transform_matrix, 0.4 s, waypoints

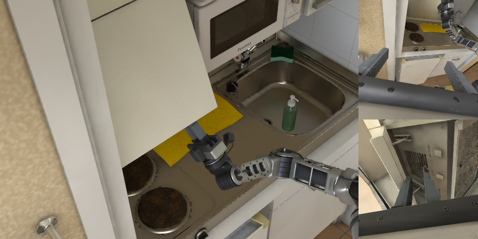R 554 -285 1342, 57 -32 76, 54 -54 -64, 22. L 436 330 1296, 34 -88 -34, -93 -37 3, 110. Camera 432 651 2306, 10 -69 -71, -99 -10 -5
right matrix: -0.617 0.544 0.569 0.554 -0.776 -0.543 -0.321 -0.285 0.134 -0.639 0.757 1.342; gripper: 0.022
left matrix: 0.155 -0.929 0.336 0.436 -0.302 -0.368 -0.879 0.330 0.941 0.035 -0.338 1.296; gripper: 0.110

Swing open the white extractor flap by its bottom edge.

right matrix: -0.616 0.541 0.573 0.536 -0.777 -0.539 -0.326 -0.266 0.132 -0.646 0.752 1.353
left matrix: 0.155 -0.929 0.336 0.436 -0.302 -0.368 -0.879 0.330 0.941 0.034 -0.338 1.296
